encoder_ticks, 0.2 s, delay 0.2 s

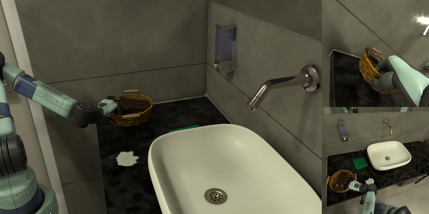R joints 38 -60 98 135 145 74 -112, 62 478 82, -5 50 -86, -8 86 51, 0, tips 17 40 123, 22 58 125, 3 50 125, -12 50 122, -27 52 109. Camera 829 -441 729, -44 77 -46, 88 47 -5
2485,1365,3163,3589,3698,2892,772,0,17,40,123,22,58,125,3,50,125,-12,50,122,-27,52,109

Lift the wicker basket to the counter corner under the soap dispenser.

2508,1364,3165,3572,3693,2898,773,1,16,69,108,20,41,118,4,41,120,-12,51,122,-27,50,108
